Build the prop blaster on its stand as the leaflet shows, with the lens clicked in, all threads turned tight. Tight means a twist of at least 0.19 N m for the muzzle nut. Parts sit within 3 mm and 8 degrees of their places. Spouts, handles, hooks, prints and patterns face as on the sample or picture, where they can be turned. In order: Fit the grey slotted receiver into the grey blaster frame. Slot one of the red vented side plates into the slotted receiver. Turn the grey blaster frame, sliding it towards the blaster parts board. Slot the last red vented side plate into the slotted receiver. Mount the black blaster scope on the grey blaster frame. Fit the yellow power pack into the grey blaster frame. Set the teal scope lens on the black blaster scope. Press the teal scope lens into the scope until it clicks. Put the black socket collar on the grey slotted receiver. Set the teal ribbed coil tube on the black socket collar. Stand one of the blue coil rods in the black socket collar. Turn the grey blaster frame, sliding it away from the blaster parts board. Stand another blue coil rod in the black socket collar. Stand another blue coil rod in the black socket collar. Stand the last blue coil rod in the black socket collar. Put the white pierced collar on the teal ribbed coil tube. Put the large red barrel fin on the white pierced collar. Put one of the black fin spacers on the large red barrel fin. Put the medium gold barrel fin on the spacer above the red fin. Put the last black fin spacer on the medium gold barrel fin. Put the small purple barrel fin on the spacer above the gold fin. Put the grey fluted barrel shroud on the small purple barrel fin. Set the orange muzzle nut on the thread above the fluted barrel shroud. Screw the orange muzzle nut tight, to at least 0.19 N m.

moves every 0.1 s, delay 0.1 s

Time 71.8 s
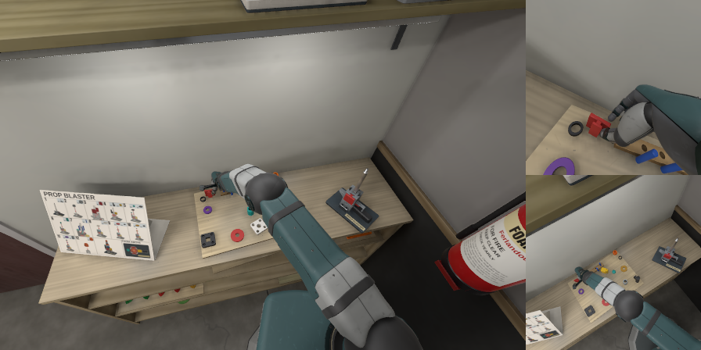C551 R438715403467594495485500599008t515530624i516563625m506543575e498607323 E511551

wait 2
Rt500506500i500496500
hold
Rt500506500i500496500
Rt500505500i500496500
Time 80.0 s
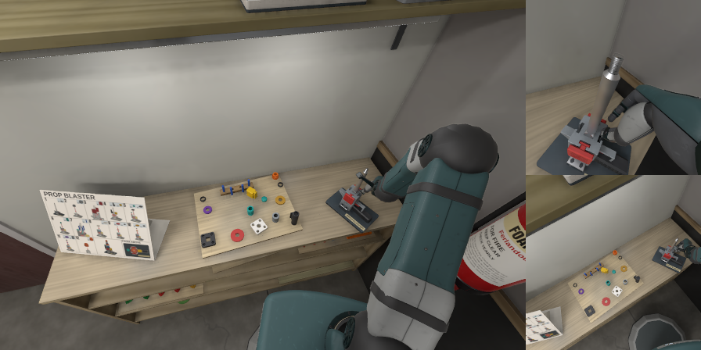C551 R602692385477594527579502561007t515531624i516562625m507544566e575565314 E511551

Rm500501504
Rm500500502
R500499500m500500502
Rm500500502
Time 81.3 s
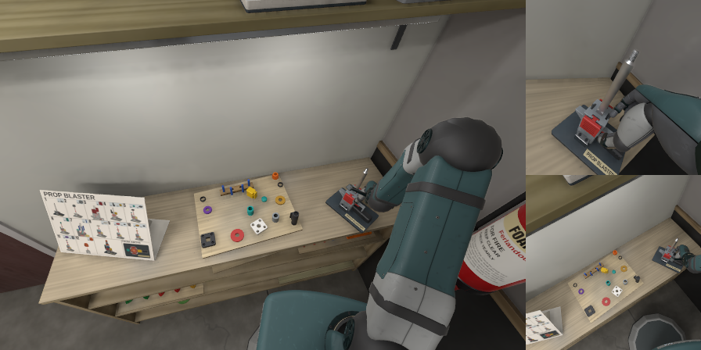C551 R591691375486597519564494577023t515520624i516573625m506544575e571560312 E511551

R436505486496461476500
R435508492498459475500
R435509495499459475500
R435509496500459475500
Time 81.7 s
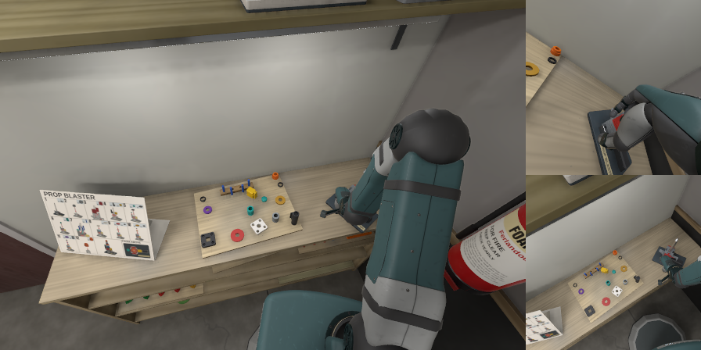C551 R567693367512598513509485599023t515520624i516573625m506544575e558558315 E511551

R436509496502460475500
R441509495503463477500
R448509495504468480500
R459507496504474484500
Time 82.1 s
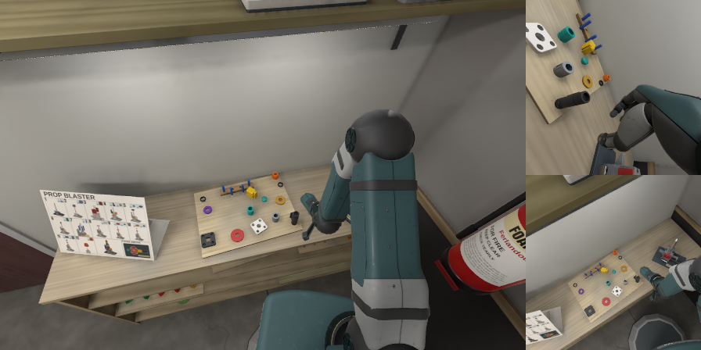C551 R543696366536589530449492586023t515520624i516573625m506544575e542562320 E511551

R471505497503482489500
R483503498502490494500
R492501499
hold
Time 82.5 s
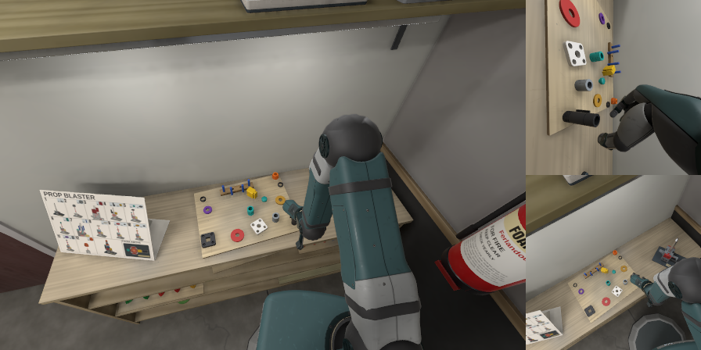C551 R531698365541580544427500568023t515520624i516573625m506544575e533566321 E511551

hold
hold
hold
R499505500
R499511500
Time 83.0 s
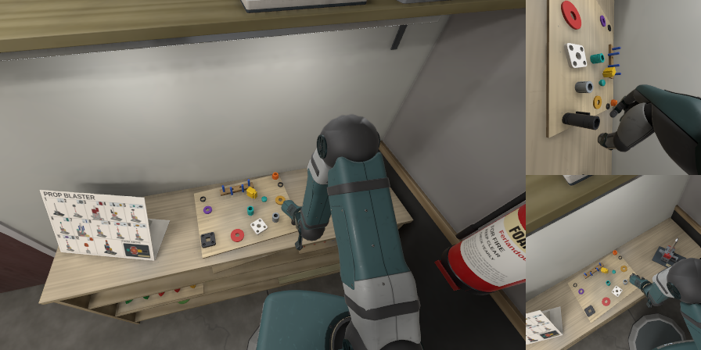C551 R530698365540580545426499567023t515520624i516573625m506544575e533566321 E511551

R499516500
R499518500500500500500
R500516500
R500511500
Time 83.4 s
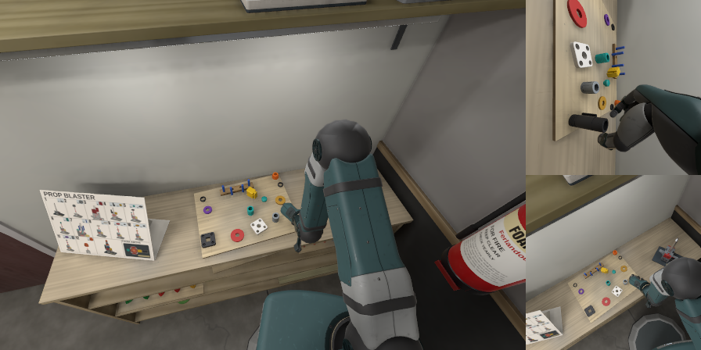C551 R529704365540580545426499567023t515520624i516573625m506544575e532572325 E511551

hold
hold
R500500499
hold
hold
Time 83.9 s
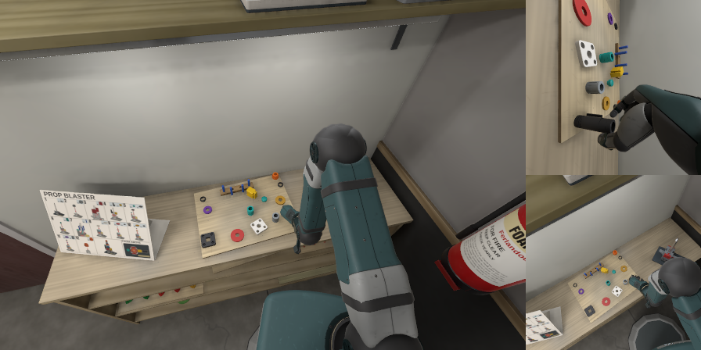C551 R529707365540580545426499567023t515520624i516573625m506544575e532574326 E511551

R500500500
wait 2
Rt500505500i499496500
hold
Rt500505500i500496500
Rt500504500i500495500
Rt500504500
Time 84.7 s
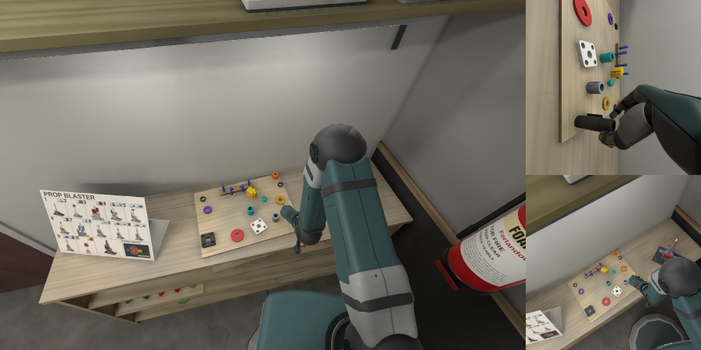C551 R529707365540580545426499567017t515525624i515570625m506544574e532575326 E511551

Rt500504500i500495500
Rt500504500i500495500
Rt499500500i500499500
R500500500499500500500t500504499i500496499m500500499
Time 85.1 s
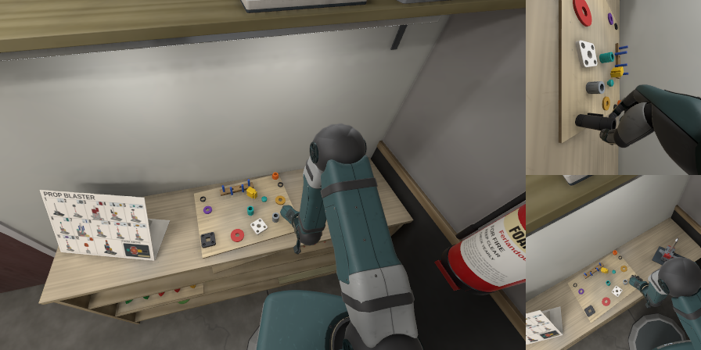C551 R529707365540580545426499567012t515528624i515566626m506544574e532575326 E511551

R501500501496504503500t501508498i501492498m500500497
R501500502493508507500i501492498
R501499503490513511500t501509498i501491498m500500497
R501499503488516513500m500500497
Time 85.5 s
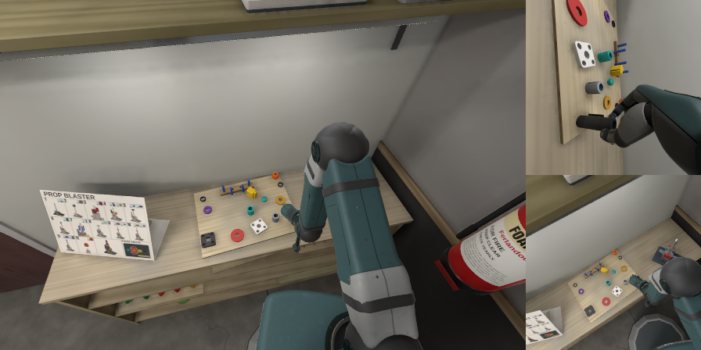C551 R530707365538584538430500571011t515529624i515565625m506544572e532573326 E511551

R502500503489518514500m500500497
R502500503490520515500m500500497
R503500503492521515500
R503500502493521515500m500500497
